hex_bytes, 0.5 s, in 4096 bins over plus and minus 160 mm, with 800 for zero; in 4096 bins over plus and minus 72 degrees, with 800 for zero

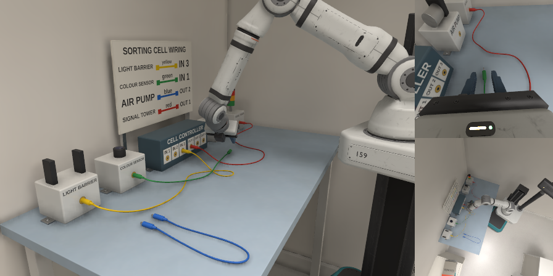R 75 341 1121, 27 64 72, 94 0 -35, 34. Base. Camera 406, 0 29 96, 100 1 0

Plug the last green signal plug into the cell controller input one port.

7458029AB80B8007F5B11800800800
